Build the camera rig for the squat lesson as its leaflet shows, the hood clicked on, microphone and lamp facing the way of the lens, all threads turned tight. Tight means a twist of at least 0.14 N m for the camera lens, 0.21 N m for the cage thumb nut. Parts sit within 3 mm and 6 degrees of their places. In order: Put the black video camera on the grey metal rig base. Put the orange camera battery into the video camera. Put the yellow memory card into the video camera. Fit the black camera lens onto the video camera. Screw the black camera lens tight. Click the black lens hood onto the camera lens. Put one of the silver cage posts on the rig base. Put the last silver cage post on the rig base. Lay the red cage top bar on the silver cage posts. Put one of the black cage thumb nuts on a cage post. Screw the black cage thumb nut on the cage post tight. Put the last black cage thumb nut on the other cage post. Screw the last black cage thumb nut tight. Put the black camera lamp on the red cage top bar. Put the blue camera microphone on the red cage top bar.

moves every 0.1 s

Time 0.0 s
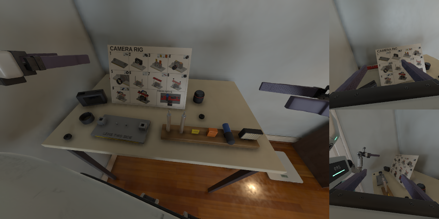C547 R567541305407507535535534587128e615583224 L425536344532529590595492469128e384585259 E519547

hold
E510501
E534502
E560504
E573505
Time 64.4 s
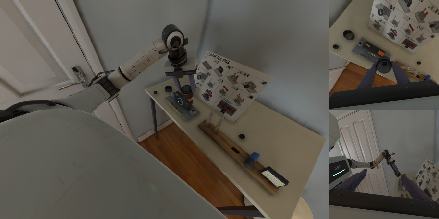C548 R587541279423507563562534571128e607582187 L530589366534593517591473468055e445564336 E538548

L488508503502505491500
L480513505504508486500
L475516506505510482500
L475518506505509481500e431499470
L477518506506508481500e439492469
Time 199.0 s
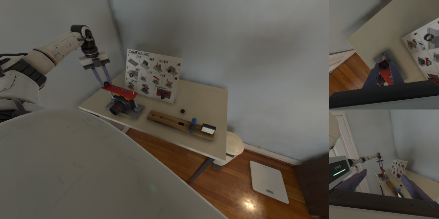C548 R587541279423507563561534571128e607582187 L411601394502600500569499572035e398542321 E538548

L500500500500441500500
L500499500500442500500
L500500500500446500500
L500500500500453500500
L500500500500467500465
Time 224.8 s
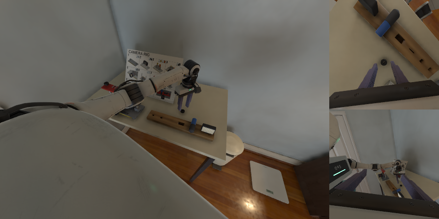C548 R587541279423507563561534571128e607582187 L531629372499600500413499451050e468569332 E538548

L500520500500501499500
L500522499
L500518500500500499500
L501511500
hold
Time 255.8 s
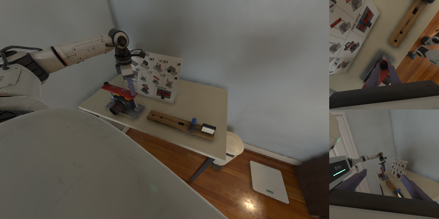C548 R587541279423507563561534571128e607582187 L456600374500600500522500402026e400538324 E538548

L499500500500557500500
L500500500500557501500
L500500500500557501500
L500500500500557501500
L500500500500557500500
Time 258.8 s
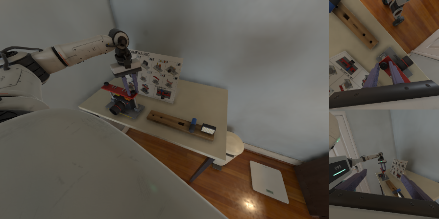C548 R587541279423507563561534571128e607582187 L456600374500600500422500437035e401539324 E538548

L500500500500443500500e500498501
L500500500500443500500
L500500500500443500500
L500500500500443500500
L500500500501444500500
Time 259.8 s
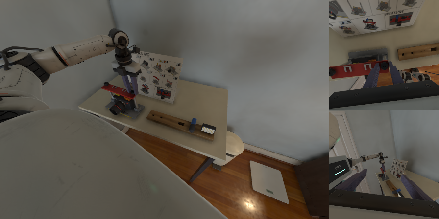C548 R587541279423507563561534571128e607582187 L456600374500600500596500470035e401539324 E538548

L500500500500443500500e498496500
L500500500500444500500
L500500500500444500500
L500501499500443500500
L500500500500443500500
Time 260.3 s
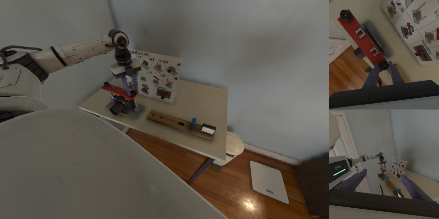C548 R587541279423507563561534571128e607582187 L456600374500600500571500570035e400538324 E538548

L500500500500443500500
L500500500500443500500
L500500500500444501500
L500500500500449501500
L500500500500457500465
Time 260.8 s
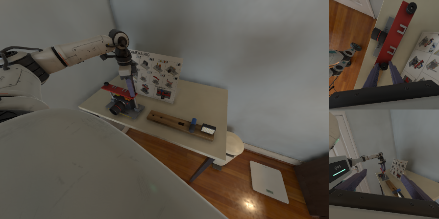C548 R587541279423507563561534571128e607582187 L456600374500600500478500598035e400539324 E538548

L500500500500473500500
hold
hold
hold
hold
L500500500500501499500
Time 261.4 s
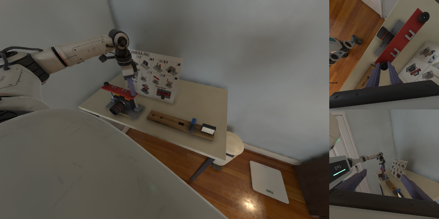C548 R587541279423507563561534571128e607582187 L456600374500600500463500593026e401539324 E538548

L500500500500513499500
L501500500500530500500
L501500500500544500500
L500500500500552500500
L500500499500556500500
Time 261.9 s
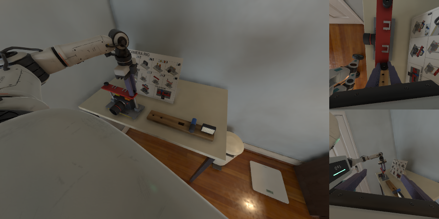C548 R587541279423507563561534571128e607582187 L456600374500600501533499594026e400539324 E538548

L500500499499557500500
L500500499499557500500
L500500499499556500500e500497501
L499500499499556500500
L499500499499557501500
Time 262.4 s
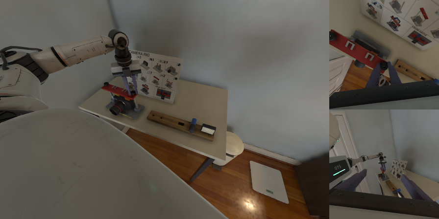C548 R587541279423507563561534571128e607582187 L457601374501600500599499516026e400538324 E538548

L499500499500557501500
L499500499500557501500
L499500500499557501500
L499500500499557501500
L499500500500556501500
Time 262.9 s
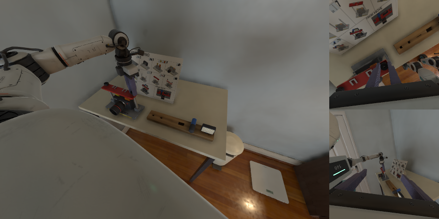C548 R587541279423507563561534571128e607582187 L457601374500600500560500420026e400539324 E538548

L499500500500556500500
L499500500500557500500
L499500500500557501500
L499500501500557500500
L499500501499557500500
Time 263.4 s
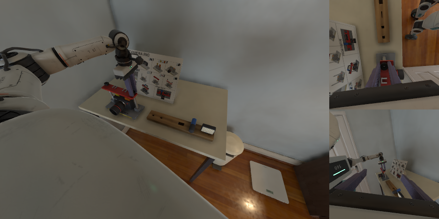C548 R587541279423507563561534571128e607582187 L457601374500600500459500409026e400539324 E538548

L499500501500557500500
L499500501500557500500e499497501
L499500501500558500500
L499500501500559500500
L500500500500559500500
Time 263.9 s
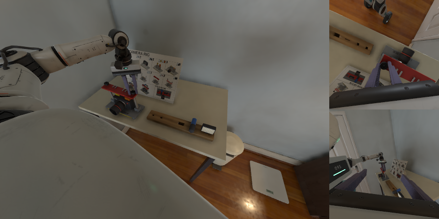C548 R587541279423507563561534571128e607582187 L456600374500600500400500493027e401538324 E538548

L500500499501557500500
L500500499501552500500
L500500500500545501500
L500500500500528500500
L500500500500511500500
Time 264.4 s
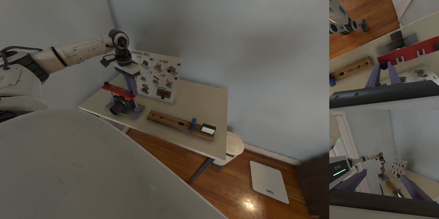C548 R587541279423507563561534571128e607582187 L457600374500600500421500561027e400538324 E538548

L499500500
hold
L499500500500501500512
hold
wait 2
L500500500500501500500
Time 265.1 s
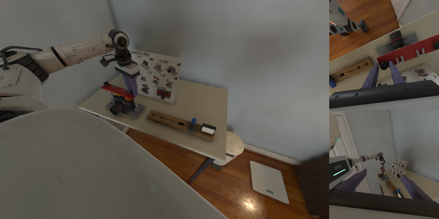C548 R587541279423507563561534571128e607582187 L456600374500600500422500562038e400538324 E538548

hold
hold
hold
L501489500500499500500
L502479498500497500507
L507478490498490500500
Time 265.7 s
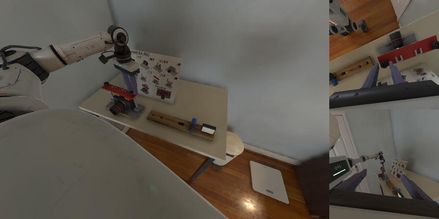C548 R587541279423507563561534571128e607582187 L457596373500600500421500561038e401538324 E538548

L513483482496482500516
L517490477496476501500
L519495475495473501525
L520498474495472500500e505498505
L520498473495472500533e504497503
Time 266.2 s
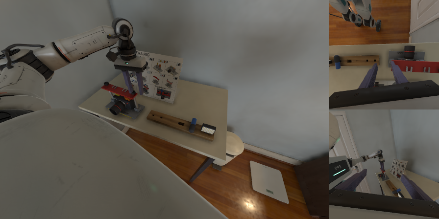C548 R587541279423507563561534571128e607582187 L466591361501600493402502521060e403538326 E538548

L521497474495472500500
L522498475494472500507
L524499478495472500500
L526499480496471500505
L527498483496471499500
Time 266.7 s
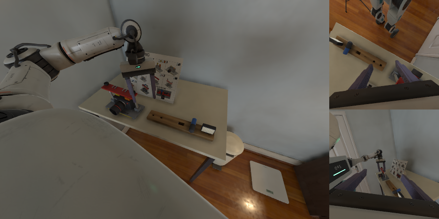C548 R587541279423507563561534571128e607582187 L479590348506599486405501468083e407538329 E538548

L529498485496472498500
L531499488497472498500
L533500490498471499500
L535500494499471499500
L536499497499471498503e520501510
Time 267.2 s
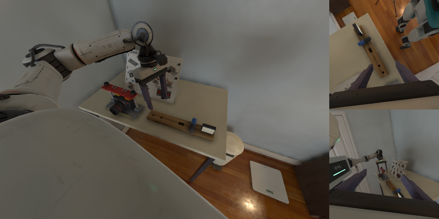C548 R587541279423507563561534571128e607582187 L496589342516598488436501423083e414540333 E538548

L537499498499472498500e520498510
L537500498499472498500e523500510
L537501498500471498500
L537501499500471498500
L537502498500471497500
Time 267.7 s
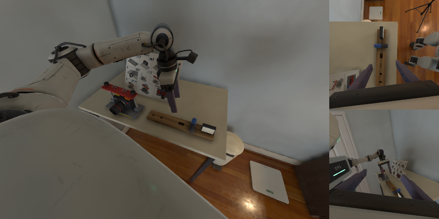C548 R587541279423507563561534571128e607582187 L516589341523597497485501401086e428540339 E538548

L536505497501471496500
L535508496502472496500
L534510495502472495500
L532512494503472494500
L531515493504472494500
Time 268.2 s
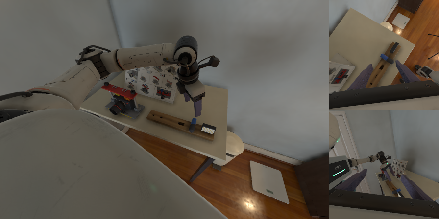C548 R587541279423507563561534571128e607582187 L535594339527595514538503408086e444544341 E538548

L530518492505473493500
L529520492505473492500
L528521491506473492500
L527521491506473493500
L525519491506475493500
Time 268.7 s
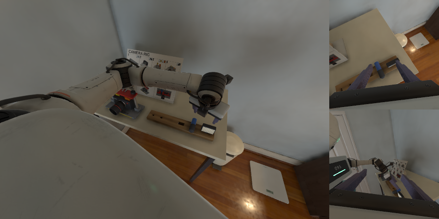C548 R587541279423507563561534571128e607582187 L551605334526589538579503439086e466552339 E538548

L522517492505478494500
L516513494504483495500
L511509496503489497500
L505505498501495498500
L501501499
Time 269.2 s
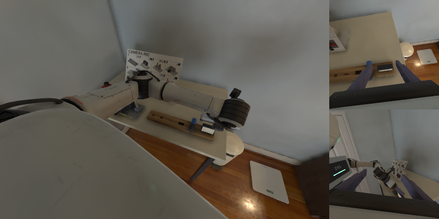C548 R587541279423507563561534571128e607582187 L559611331520584550593500463086e479558333 E538548

hold
hold
hold
hold
hold
L501507502
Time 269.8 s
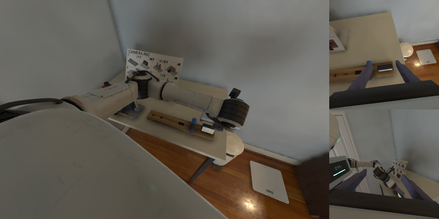C548 R587541279423507563561534571128e607582187 L559611331521584549593499463086e479558333 E538548

L502516504501500501500
L503522505
L503524505
L503523505
L502522504
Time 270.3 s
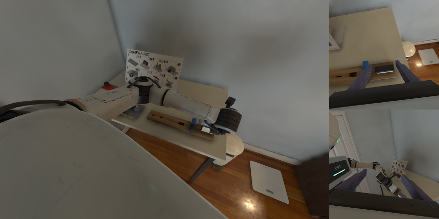C548 R587541279423507563561534571128e607582187 L561623334520584550593501463086e479562331 E538548

L501519504
L501514503e499502499
L501508502
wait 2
L500500500500500500460
L500500500500500500460
L500500500500500500460
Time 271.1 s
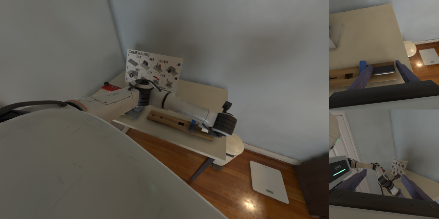C548 R587541279423507563561534571128e607582187 L561629335520584550593501463086e479564330 E538548

hold
hold
L500500500500500500460
L500498500500500500490
L500488500500500500490
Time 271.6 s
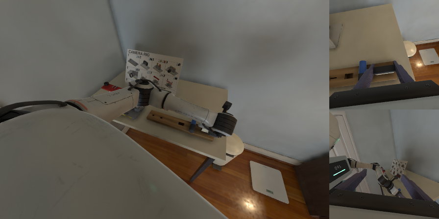C548 R587541279423507563561534571128e607582187 L561629335520584550593500463067e479564330 E538548

L500477500500500500490
L500473500
L500476500
L500486500
L500495500
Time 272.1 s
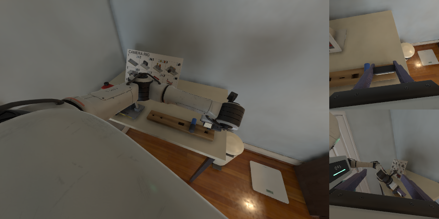C548 R587541279423507563561534571128e607582187 L561617335520584550593500462067e479560332 E538548

hold
hold
L494495507500501500500
L486488515500503500500
L479481524499504500500
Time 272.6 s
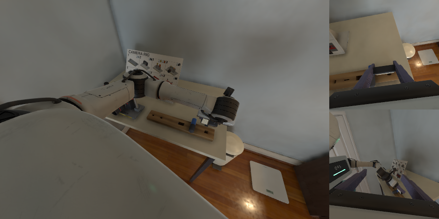C548 R587541279423507563561534571128e607582187 L557614339521584549592500460067e475558334 E538548

L474476530499504500500
L472475531500505500500
L473476530500505500500
L479481523500504500500
L486488515
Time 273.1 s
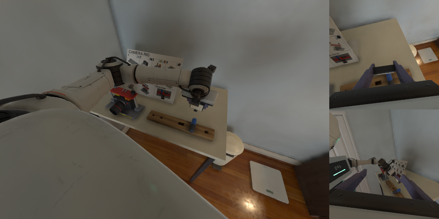C548 R587541279423507563561534571128e607582187 L544602354526584547588500452067e455550340 E538548

L494494508
L498498503500500501500
hold
hold
B499500501
B495500510
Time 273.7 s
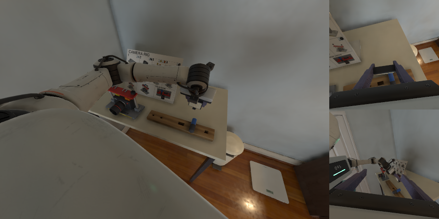C548 R587541279423507563561534571128e607582187 L543601355525585547588500452067e453549341 E538548

B486500526
R498499500 L498499500 B477499544
B470498556
R498499500 B468498561
B469499558
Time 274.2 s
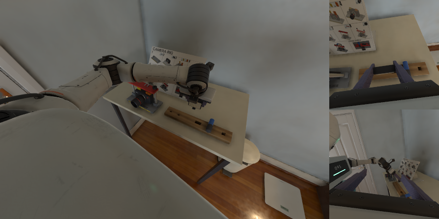C548 R587541280423507563561534571128e607582187 L543601356525585547588500452067e453549341 E538548

L500500500 B474499549
B482499534
B492499516
R503501499 L503501500
L503501500
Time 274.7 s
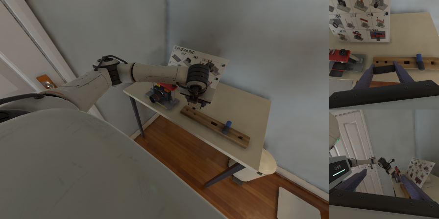C548 R587541279423507563561534571128e607582187 L543601356525585547588500452067e453550341 E538548

hold
hold
R500500500
hold
hold
hold
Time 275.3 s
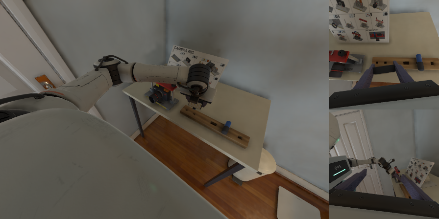C548 R587541279423507563561534571128e607582187 L543601355525585547588500452067e453549341 E538548

L494495505500501500500
L486490512500502500500
L478484519500503500500
L472479525500504500500
L468477529500504500500
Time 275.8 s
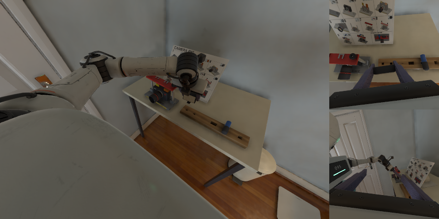C548 R587541279423507563561534571128e607582187 L534594363527585546586501448067e442546341 E538548

L465477532500504500500
L463481534500505500500
L463486536500505500500
L462494538500505500500
L463500538500506500500
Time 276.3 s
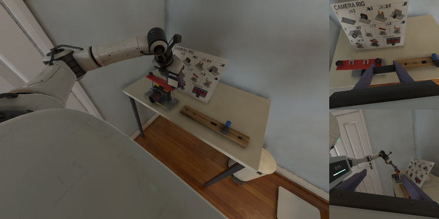C548 R587541279423507563561534571128e607582187 L514586382531585543580500441067e421541336 E538548

L466504535500505500500
L471507530500504500500
L479506522501504500500
L486504515
L493502508
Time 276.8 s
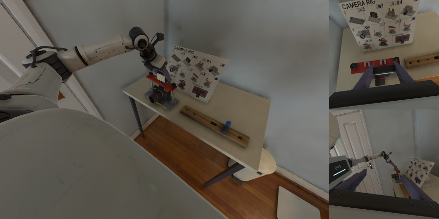C548 R587541279423507563561534571128e607582187 L500589397535585540575500434067e412541332 E538548

hold
hold
hold
hold
L500499500500501500500
hold
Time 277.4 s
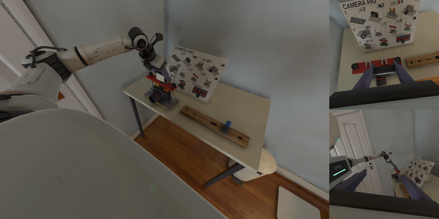C548 R587541279423507563561534571128e607582187 L500589397535585540575500434067e412541332 E538548

hold
hold
L504504504
L507508508499500500500e509500505
L508510507
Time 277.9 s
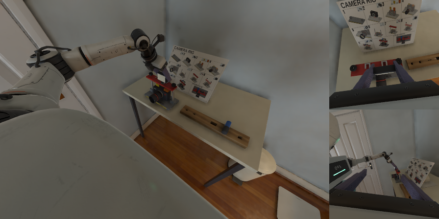C548 R587541279423507563561534571128e607582187 L502591400535585539575500434067e414541333 E538548

L506508506
L503508503
L501507501
hold
hold
hold
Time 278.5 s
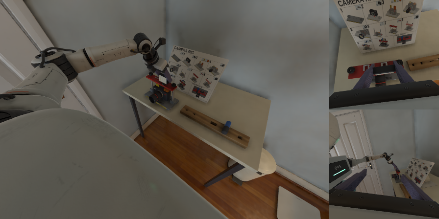C548 R587541279423507563561534571128e607582187 L503594401535585540575500434067e416542334 E538548

L500501501
L502501502
L503501504
L504501505
L504501505
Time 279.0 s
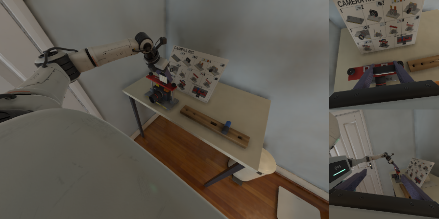C548 R587541279423507563561534571128e607582187 L504594402535585539575500434067e418542334 E538548

L504501505
L504501505
L505501505
L505501504
L504501504
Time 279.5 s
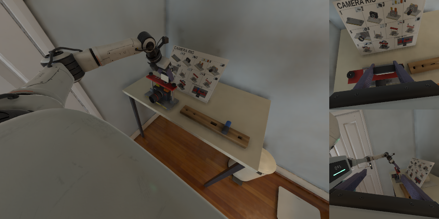C548 R587541279423507563561534571128e607582187 L506594405535585539575500434067e420543336 E538548

L504501505500500500510
L503501504
L502501502
hold
hold
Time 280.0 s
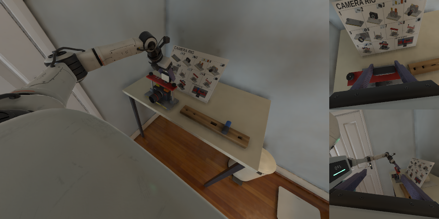C548 R587541279423507563561534571128e607582187 L507594406535585539575500434077e422543336 E538548

hold
hold
L498489498
L496478495
L497470492500500500497
L500469489500500500487
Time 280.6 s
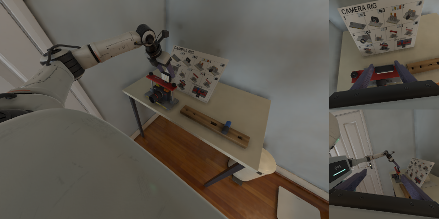C548 R587541279423507563561534571128e607582187 L506586404535585540575500434077e421541336 E538548

L512473481
L527478471501500499485
L537486465501499499500
L542495463501499499497e522496508
L542505462
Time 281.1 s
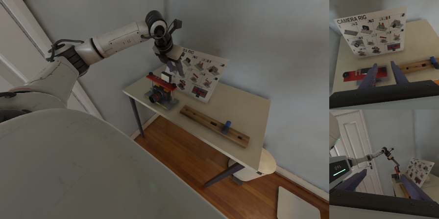C548 R587541279423507563561534571128e607582187 L521576388536584541576500435050e427538338 E538548

L541513462501499499500
L541520462501499499500
L540522463
L540523464501499499500
L540522464
